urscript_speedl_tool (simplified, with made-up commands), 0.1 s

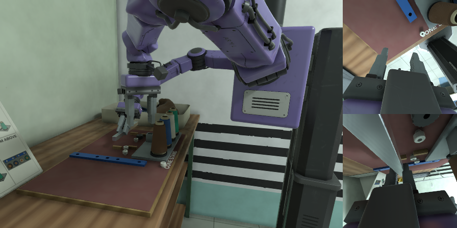R -186 270 818, -15 71 -69, 98 0 -21, 15. L -79 157 575, 0 100 0, 87 0 49, 50. Base. Camera 341, 1 23 97, 100 -3 0

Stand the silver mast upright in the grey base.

right: speedl(in_tool([-0.025, -0.007, -0.122, 0.03, -0.02, -0.55]), a=5)
right: rq_move(255)
left: speedl(in_tool([0.000, 0.000, 0.000, 0.00, 0.00, 0.00]), a=5)
left: rq_move(118)
set_base([0.000, 0.000, 0.00])
